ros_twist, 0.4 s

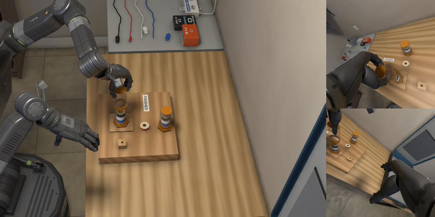R 460 -243 308, 0 0 -100, 99 17 0, 96, tips 15 -12 123, 21 106 124, 4 106 125, -13 107 122, -28 104 102. L 548 52 238, 1 0 -100, -59 -80 0, 41, tips 15 -18 124, 24 -74 125, 6 -74 125, -10 -41 57, -22 -41 52. Camera 747 -1055 1467, -2 65 -76, 99 10 5

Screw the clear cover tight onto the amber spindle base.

right_twist: {linear: {x: 0.000, y: 0.000, z: 0.000}, angular: {x: 0.00, y: 0.00, z: 0.00}}
right_gripper: {position: 0.096}
right_thumb: {thumb_x: 0.000, thumb_y: 0.000, thumb_z: 0.000}
right_index: {index_x: 0.000, index_y: 0.000, index_z: 0.000}
right_middle: {middle_x: 0.000, middle_y: 0.000, middle_z: 0.000}
right_ring: {ring_x: 0.000, ring_y: 0.000, ring_z: 0.000}
right_little: {little_x: 0.000, little_y: 0.000, little_z: 0.000}
left_twist: {linear: {x: -0.003, y: 0.006, z: -0.017}, angular: {x: 0.00, y: 0.01, z: 0.03}}
left_gripper: {position: 0.026}
left_thumb: {thumb_x: 0.000, thumb_y: 0.000, thumb_z: 0.000}
left_index: {index_x: 0.000, index_y: 0.000, index_z: 0.000}
left_middle: {middle_x: 0.000, middle_y: 0.000, middle_z: 0.000}
left_ring: {ring_x: 0.001, ring_y: -0.002, ring_z: -0.002}
left_little: {little_x: -0.001, little_y: -0.002, little_z: -0.002}
